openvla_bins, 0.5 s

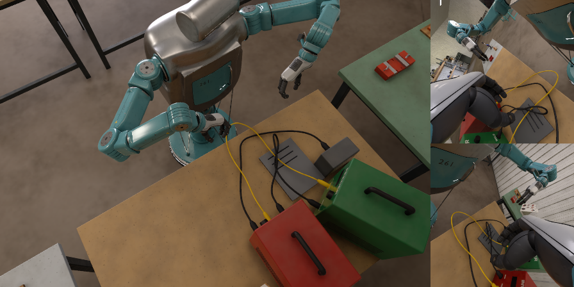R 4 -26 1111, 16 59 79, 82 -52 22, 30, tips 15 24 124, 21 69 125, 4 69 125. L 284 -201 1187, 16 59 79, 82 -52 23, 37, tips 15 -21 124, 21 -73 125, 4 -72 125. Base. Camera 1334, -1 -41 -91

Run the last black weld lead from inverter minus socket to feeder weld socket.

done
